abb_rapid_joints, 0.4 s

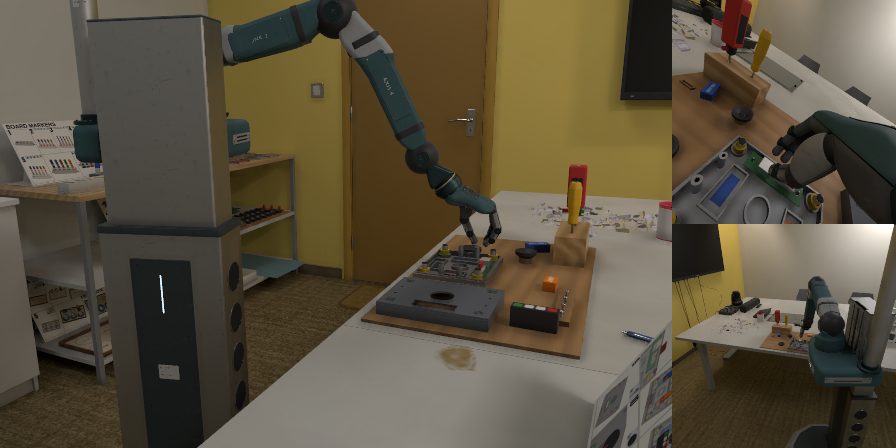R joints 86 64 90 -16 20, 134 -644 89, 21 -10 -97, -20 -98 6, 11, tips 15 34 124, 24 60 125, 6 60 126. Torso joints 737. Base. Camera -1156 -562 416, 96 19 -22, 19 -98 -1
MoveAbsJ [85.7,64.4,89.7,-16.2,20.1], vmax, fine, tool0;
g_MoveTo 11.1;
Set_thumb [15.3,33.9,124.0];
Set_index [24.3,59.7,125.2];
Set_middle [6.2,60.4,125.6];
Set_torso [737.1];
Set_base [0.0,0.0,0.0];

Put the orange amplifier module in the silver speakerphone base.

MoveAbsJ [85.5,64.2,89.8,-16.0,19.9], vmax, fine, tool0;
g_MoveTo 11.5;
Set_thumb [15.4,34.2,124.1];
Set_index [24.3,59.3,125.1];
Set_middle [6.1,60.4,125.5];
Set_base [-0.1,0.0,0.0];
